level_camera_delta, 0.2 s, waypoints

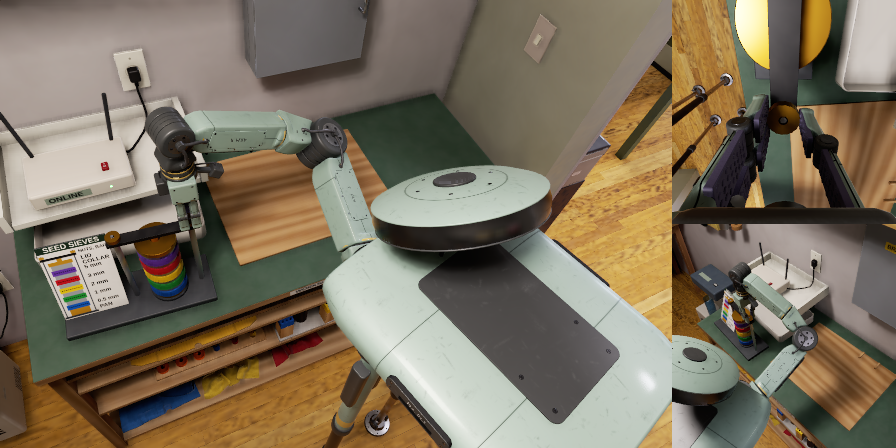R -228 889 655, 0 100 0, -36 0 93, 27. Base. Camera 1975, 8 80 59, 99 -11 0

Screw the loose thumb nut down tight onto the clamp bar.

R501500499500504500491 B500500500
